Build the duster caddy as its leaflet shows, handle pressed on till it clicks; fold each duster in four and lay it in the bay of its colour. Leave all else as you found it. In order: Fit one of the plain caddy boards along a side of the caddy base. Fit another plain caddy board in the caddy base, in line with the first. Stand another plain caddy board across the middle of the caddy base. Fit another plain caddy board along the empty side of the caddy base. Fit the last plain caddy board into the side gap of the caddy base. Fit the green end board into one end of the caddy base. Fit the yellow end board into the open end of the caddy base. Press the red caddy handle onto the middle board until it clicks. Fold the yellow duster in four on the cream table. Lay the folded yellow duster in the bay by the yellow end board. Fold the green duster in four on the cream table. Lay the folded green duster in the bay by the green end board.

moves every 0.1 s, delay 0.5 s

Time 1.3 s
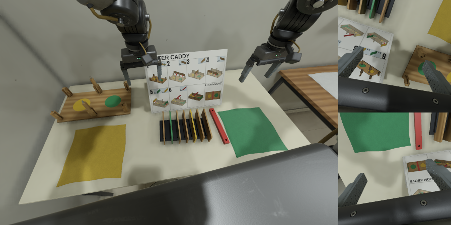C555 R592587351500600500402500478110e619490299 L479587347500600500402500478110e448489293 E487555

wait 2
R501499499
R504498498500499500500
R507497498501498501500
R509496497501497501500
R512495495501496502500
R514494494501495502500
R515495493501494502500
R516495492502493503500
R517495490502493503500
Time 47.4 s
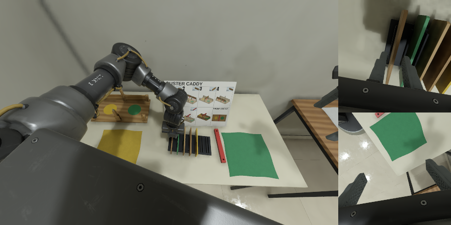C555 R620582296500600500536500593110e640498239 L509671324500600500599500489028e465568349 E520555

hold
L500499500500501500472
hold
L500500500
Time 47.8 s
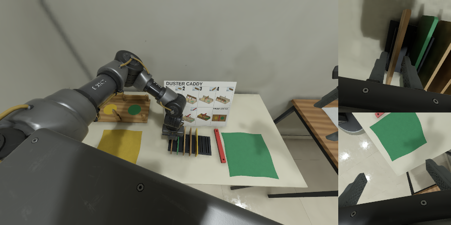C555 R620582296500600500536500593110e640498239 L509677324500600500599500489028e465573348 E520555

hold
hold
hold
L500498500
L500488500
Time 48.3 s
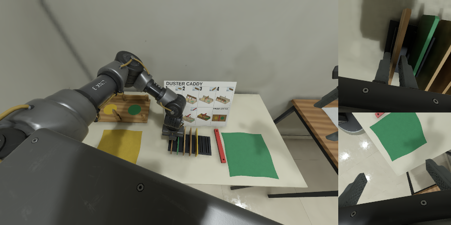C555 R620582296500600500536500593110e640498239 L509677324500600500599500488005e465573348 E520555

L499476500
L493465504
L485460510500499500500e482464509
L473466518
L462477524
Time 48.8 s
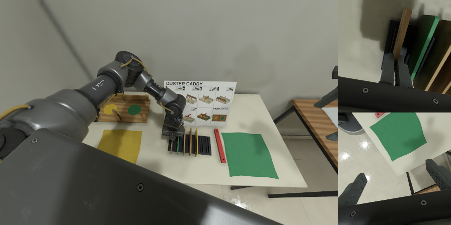C555 R620582296500600500536500593110e640498239 L509677324500600500599500488005e465573348 E520555

L456485528500499500500
L455489530
L456490530500499500500
L457489529500498501500
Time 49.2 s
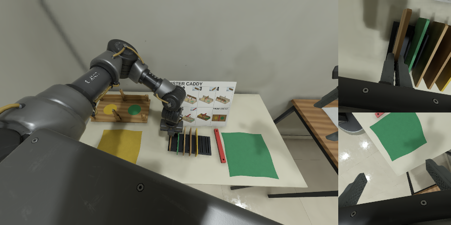C555 R620582296500600500536500593110e640498239 L506664326500600500599500488005e460562351 E520555

L457489530e455485493
L456489530500499500500e457486489
L456490529500499500500e459489488
L456490528e462490487
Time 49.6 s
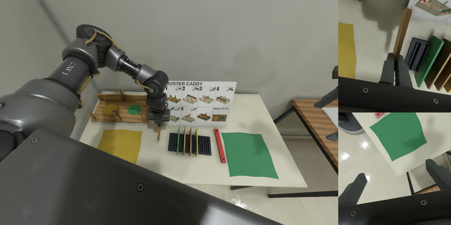C555 R620582296500600500536500593110e640498239 L489656338500600500599500490005e440554352 E520555

L457488531501499500500e464490486
L457490530500498500500e466502485
L457489529
L456490529500499501500
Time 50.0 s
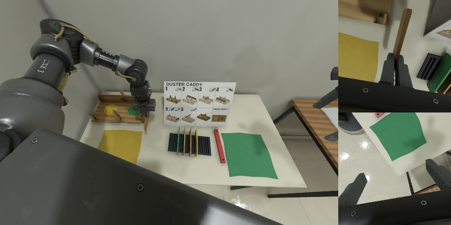C555 R620582296500600500536500593110e640498239 L468650352500600500600500492005e415547348 E520555

L456490529501499501500
L456489530
L457489529500499500500
L459491527500498500500
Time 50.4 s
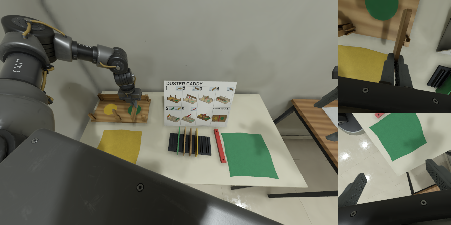C555 R620582296500600500536500593110e640498239 L449646365500600500600500494005e400546342 E520555

L469500521
L481508514
L492507506
L498503502e501498501
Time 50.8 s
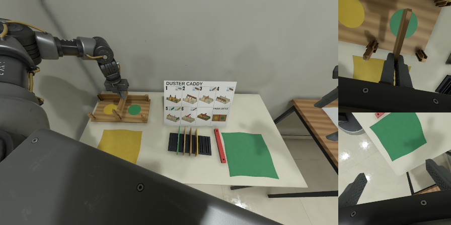C555 R620582296500600500536500593110e640498239 L430641378500600500600500495005e393544338 E520555

hold
hold
hold
hold
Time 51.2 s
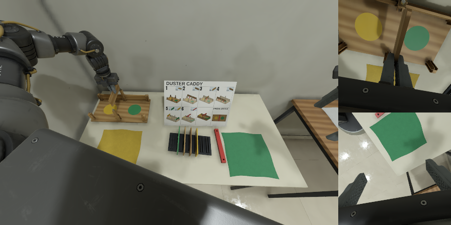C555 R620582296500600500536500593110e640498239 L419642386500600500600500496005e393545337 E520555

L500507500
L500515499
L500517499
L500514500501500500500
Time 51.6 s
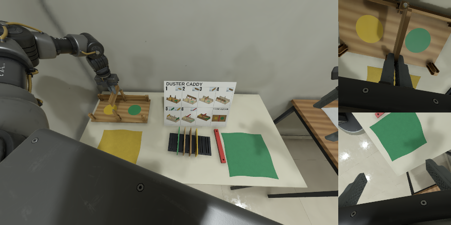C555 R620582296500600500536500593110e640498239 L418643386500600500600500496005e393545338 E520555

L500513500
L500512500
L500507500
hold
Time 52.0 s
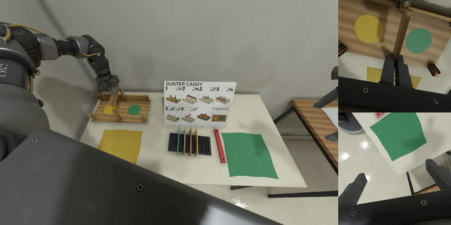C555 R620582296500600500536500593110e640498239 L418646386500600500600500496005e394547338 E520555

hold
hold
hold
hold
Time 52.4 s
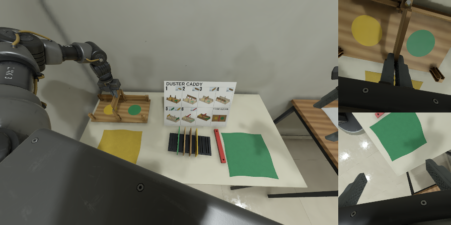C555 R620582296500600500536500593110e640498239 L418653386500600501600500496005e395551339 E520555

L499500499
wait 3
L501506500
L501513500499500500500
L501517500
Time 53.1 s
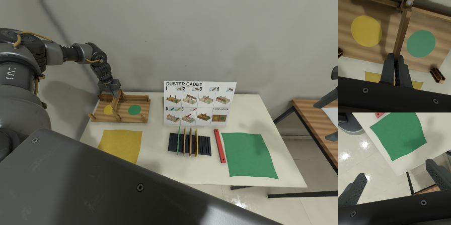C555 R620582296500600500536500593110e640498239 L418653386500600501600500497005e395551339 E520555

L500516500
L500514500
L500512500
L500510500
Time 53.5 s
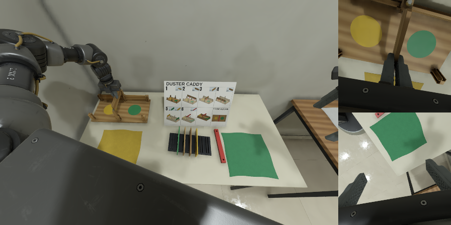C555 R620582296500600500536500593110e640498239 L418655386500600501600500496005e395551339 E520555

L500509499
L500506500
L500502500
hold
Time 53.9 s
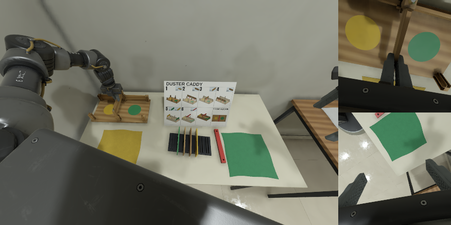C555 R620582296500600500536500593110e640498239 L418662386500600500600500497005e398556340 E520555

hold
L500509500
L500519500
L500524500
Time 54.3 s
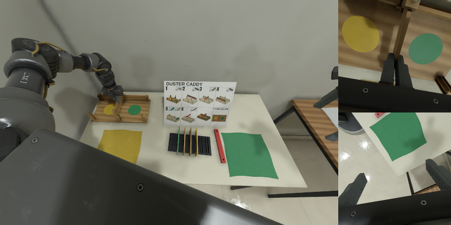C555 R620582296500600500536500593110e640498239 L418665386500600500600500497005e399558341 E520555

L499523500
L499518500
L500511499501500500519
L500505499
hold
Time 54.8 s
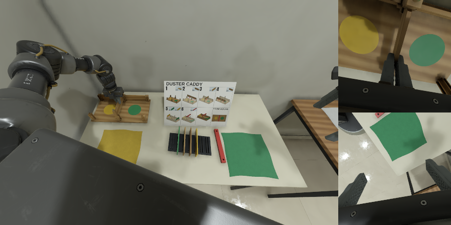C555 R620582296500600500536500593110e640498239 L418669386500600500600500497005e400561341 E520555

hold
hold
L500500500
L500498500
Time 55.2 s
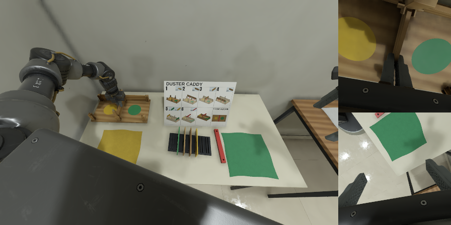C555 R620582296500600500536500593110e640498239 L418677386500600500600500496005e403566342 E520555

L500487500
L502476498500500500504
L512472493
L524476486501501500500
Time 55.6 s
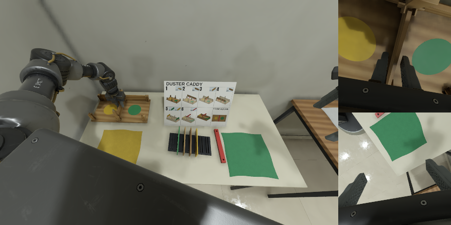C555 R620582296500600500536500593110e640498239 L418677386500600500600500496024e403567341 E520555

L537485480502501500500
L543494475502501500500
L546498474502501500500
L546499474502501500500
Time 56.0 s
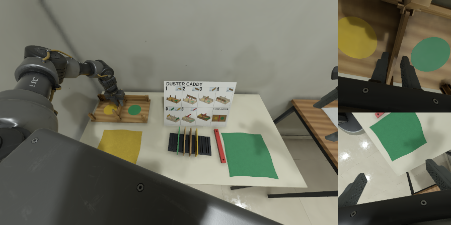C555 R620582296500600500536500593110e640498239 L419671386500600501600500497028e399561341 E520555

L546499474502501500500
L546499473502501500500
L547499473
L547499473502501499500
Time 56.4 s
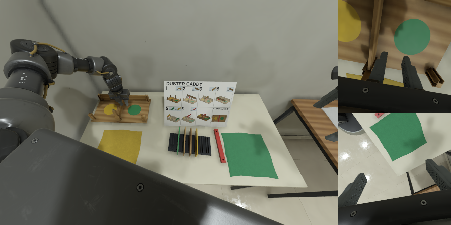C555 R620582296500600500536500593110e640498239 L435665377500600504600500495028e399559341 E520555

L547499474e535504512
L546499474502501500500
L546499474503501500500
L547498473
